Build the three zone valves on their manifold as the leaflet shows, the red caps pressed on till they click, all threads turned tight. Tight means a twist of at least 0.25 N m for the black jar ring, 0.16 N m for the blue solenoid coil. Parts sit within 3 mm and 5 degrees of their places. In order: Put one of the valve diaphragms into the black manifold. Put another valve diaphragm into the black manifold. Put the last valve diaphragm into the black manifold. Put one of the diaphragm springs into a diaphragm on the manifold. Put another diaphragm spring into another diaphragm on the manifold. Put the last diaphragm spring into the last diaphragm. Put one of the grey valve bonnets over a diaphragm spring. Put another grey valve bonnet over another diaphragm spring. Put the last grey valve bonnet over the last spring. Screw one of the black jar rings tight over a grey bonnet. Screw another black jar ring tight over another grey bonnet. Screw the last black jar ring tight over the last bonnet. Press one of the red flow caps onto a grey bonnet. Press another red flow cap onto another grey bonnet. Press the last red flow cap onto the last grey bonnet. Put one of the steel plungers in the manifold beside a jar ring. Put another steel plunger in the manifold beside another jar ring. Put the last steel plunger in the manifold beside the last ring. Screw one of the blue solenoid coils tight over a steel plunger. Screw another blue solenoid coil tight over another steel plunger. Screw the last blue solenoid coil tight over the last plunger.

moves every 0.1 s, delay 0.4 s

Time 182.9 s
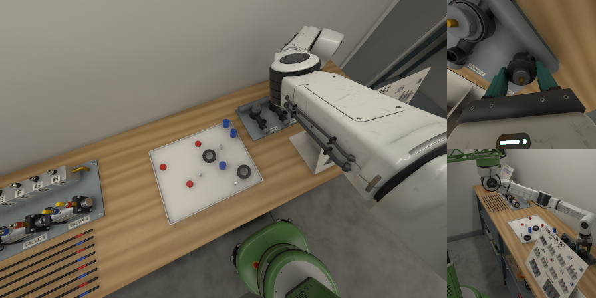C568 R586644379500600499526500596058e537564316 E472568

R501500499500558500500
R501500499500554500510
R501500499500535500500
hold
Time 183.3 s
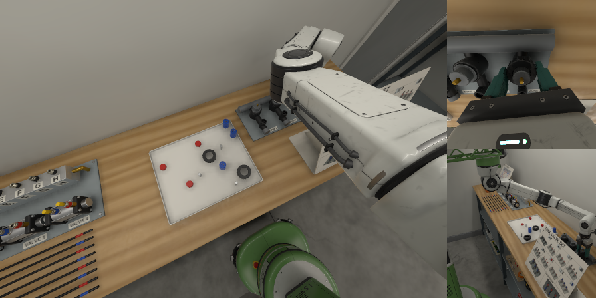C568 R586644379500600500589500546058e537562317 E472568

R500500499500502500500
hold
hold
hold
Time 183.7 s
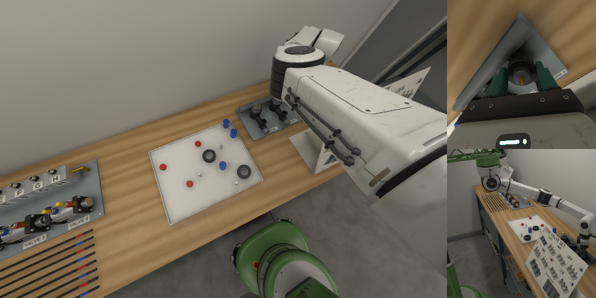C568 R586644379500600500597500477058e537561317 E472568

hold
hold
hold
hold
hold
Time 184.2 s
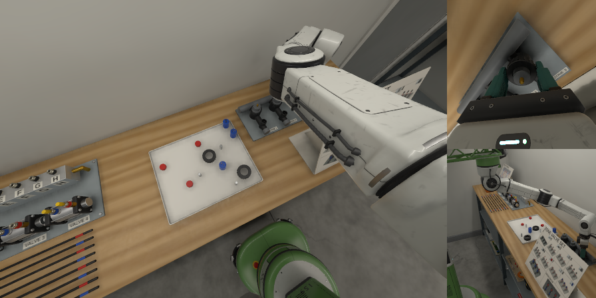C568 R586644379500600500597500475060e537561317 E472568

R500500500500477500500
R500500500500454500500e501500500
R501499500500444500500
R501499500500443500500
R500500500500443500500
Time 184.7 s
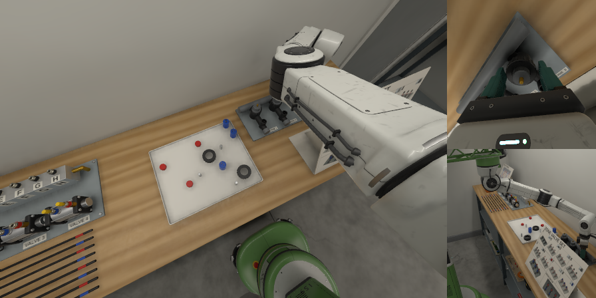C568 R586644378500600500597500475068e537561317 E472568

R500500500501443500500e499502499
R500499500501443500500
R500499500500443500500
R500500500500443500500
